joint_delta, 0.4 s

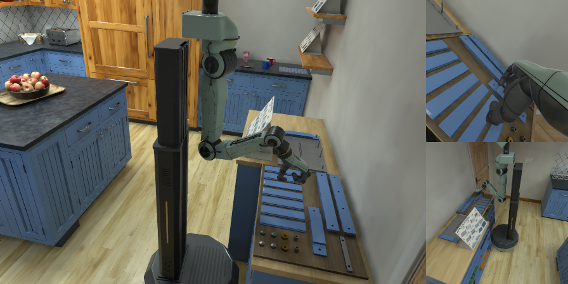R joints 27 -8 133 19 -94 -30, 448 -101 152, -1 -3 -100, 99 16 -2, 30, tips 22 23 129, 22 90 131, 8 52 90, -13 48 80. Torso joints 774. Base. Camera 179 -1194 912, -8 87 -48, 99 12 6

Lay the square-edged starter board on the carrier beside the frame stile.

R510515458586459357501t500500500i500500501m501500500r500500500 B500500500
